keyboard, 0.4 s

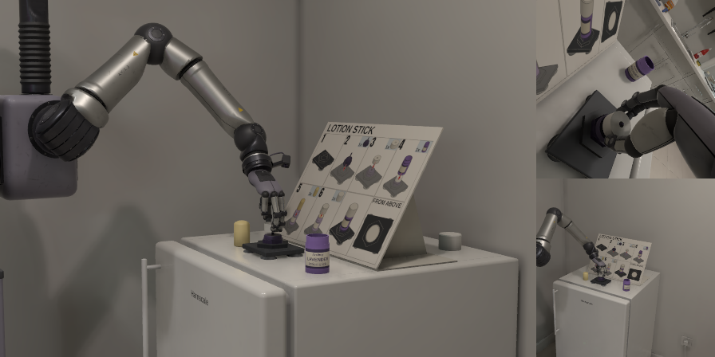R 10 259 1650, 0 100 0, 37 0 -93, 29, tips 12 18 104, 20 59 106, 5 59 105, -9 36 46. Base. Camera 320, 0 10 100, 100 0 0

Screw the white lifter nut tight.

> f1 w1 e29 x15
